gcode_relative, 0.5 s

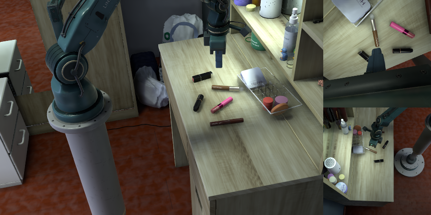R 444 174 112, 3 3 -100, -33 -94 -4, 0. Camera 139 -864 825, 8 77 -63, 98 -17 -9

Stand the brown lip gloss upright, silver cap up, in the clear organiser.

G91 G1 X20.0 Y-2.5 Z-42.4 A1.8 B10.6 C-2.3 S38.0
